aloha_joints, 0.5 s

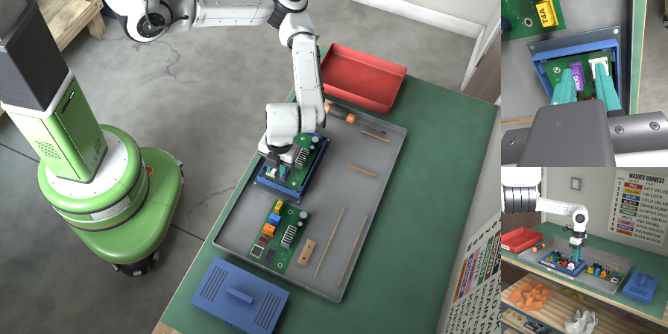R joints -42 74 103 113 -70 -84 28, 681 -114 89, 0 -1 -100, -98 22 0, 27. Torso joints 517. Base. Camera 770 -750 1187, -13 49 -86, 97 24 -1
[-0.729, 1.299, 1.802, 1.975, -1.228, -1.466, 0.495, 0.29, 0.517, 0.000, 0.000, 0.000]

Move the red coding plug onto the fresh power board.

[-0.889, 1.312, 1.868, 2.012, -1.209, -1.420, 0.601, 0.29, 0.517, 0.000, 0.000, 0.000]
